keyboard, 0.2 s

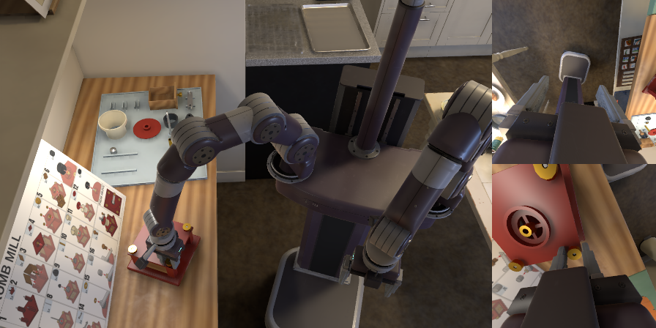R -222 1181 575, 0 100 0, 92 0 -40, 31. L 279 956 409, 0 100 0, -96 0 29, 94. Base. Camera 1292, 0 78 62, 100 0 0

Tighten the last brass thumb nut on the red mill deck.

R> q24
